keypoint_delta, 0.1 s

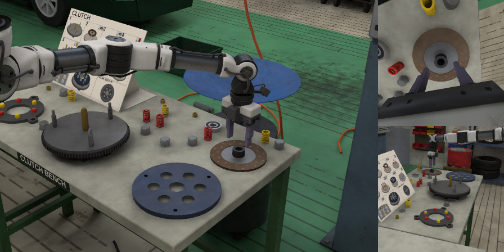R 160 754 1313, 0 100 0, 71 0 -71, 60. Base. Camera 820, 1 48 88, 100 -1 0

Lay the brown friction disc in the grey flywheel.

R501505500 B500500500
